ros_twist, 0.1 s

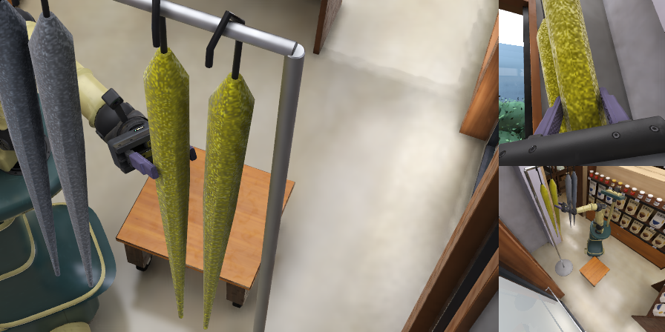R 264 -551 1448, 16 -83 54, -99 -16 4, 56. Camera 58 -1214 2527, 25 48 -84, 91 -40 4

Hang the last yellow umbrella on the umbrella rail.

twist: {linear: {x: 0.000, y: 0.000, z: 0.000}, angular: {x: 0.00, y: 0.00, z: 0.00}}
gripper: {position: 0.046}
